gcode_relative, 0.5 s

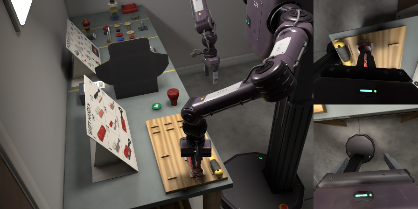R 253 -208 933, 0 17 -98, 17 -97 -17, 110. L 433 348 916, 0 0 -100, 99 -15 0, 7. Base. Camera 553 1126 1851, 0 -79 -62, -99 8 -10

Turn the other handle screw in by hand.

T2 G91 G1 X-0.4 Y0.2 Z1.9 A-0.2 B0.2 C4.6 S22.4
